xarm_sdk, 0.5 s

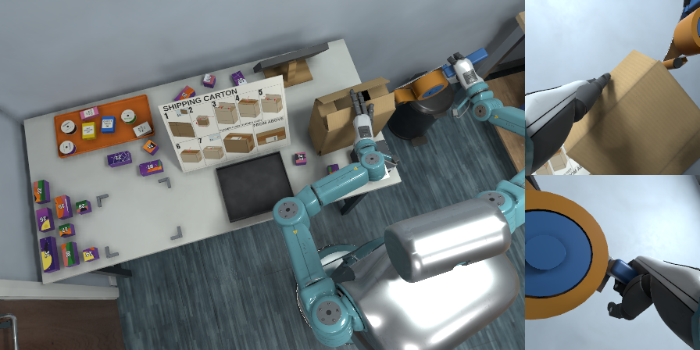R 517 -604 1036, 75 -39 -54, 63 17 76, 0, tips 1 31 121, 16 38 71, 6 39 67. L 491 -195 1016, 45 -19 -87, -80 34 -49, 30, tips 56 -104 74, 27 -144 96, 4 -155 100. Base. Camera 173 343 2226, 26 -14 -96, -51 -86 -1
right.set_servo_cartesian([517.1, -604.2, 1036.4, 125.3, 21.8, 77.4])
right.set_gripper_position(0)
right.move_thumb(1.0, 31.3, 120.7)
right.move_index(16.0, 37.8, 71.2)
right.move_middle(6.3, 39.1, 67.2)
left.set_servo_cartesian([491.2, -195.0, 1016.3, -150.8, -0.1, -113.1])
left.set_gripper_position(267)
left.move_thumb(55.5, -104.2, 74.2)
left.move_index(26.7, -144.0, 96.4)
left.move_middle(4.1, -154.7, 100.1)
base.move(0.0, 0.0, 0.0)

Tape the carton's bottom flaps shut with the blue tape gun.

right.set_servo_cartesian([518.9, -596.9, 1034.6, 126.0, 20.5, 77.2])
right.move_thumb(1.4, 33.3, 120.5)
right.move_index(15.2, 38.3, 68.9)
right.move_middle(7.7, 42.4, 60.7)
left.set_servo_cartesian([490.3, -194.2, 981.4, -151.0, -0.1, -113.1])
left.set_gripper_position(171)
left.move_thumb(54.7, -103.9, 74.4)
left.move_index(26.5, -142.9, 97.3)
left.move_middle(4.1, -153.1, 102.4)
base.move(0.0, 0.1, 0.0)
